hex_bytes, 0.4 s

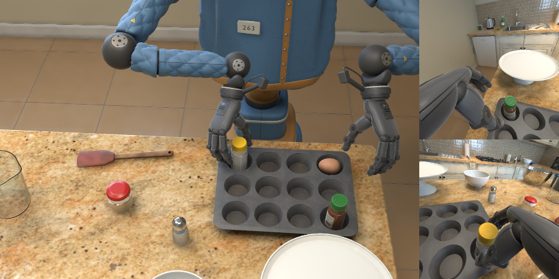R 38 1047 888, 32 89 -33, -72 1 -70, 63, tips 17 6 124, 27 86 125, 6 86 125, -16 86 121. L 314 928 757, -39 88 -27, -55 2 84, 69, tips 17 -4 124, 27 -90 125, 6 -89 125, -16 -90 121. Camera 2033, -2 75 66, 100 3 0

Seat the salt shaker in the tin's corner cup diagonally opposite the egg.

87080E6EF800800800540800800800800800800800800800800800800800800800800800800477800800800800800800800800800800800800
